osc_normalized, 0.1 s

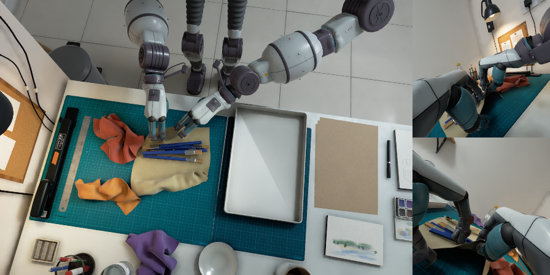R 639 -109 58, 54 5 -84, 83 9 55, 0, tips 21 51 151, 29 67 154, 6 65 153. L 587 -35 42, 26 -54 -80, -79 36 -50, 40, tips 21 -27 153, 30 -88 154, 6 -88 154. Base. Camera 924 78 1038, -29 -3 -96, -14 99 1

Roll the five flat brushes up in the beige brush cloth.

[0.000, 0.000, 0.000, 0.000, 0.000, 0.000, 1.00, 0.000, 0.000, 0.000, 0.000, 0.000, 0.000, 0.000, 0.000, 0.000, 0.037, -0.018, -0.008, 0.000, 0.000, 0.000, 0.32, 0.000, 0.000, 0.000, 0.000, 0.000, 0.000, 0.000, 0.000, 0.000, 0.000, 0.000, 0.000]
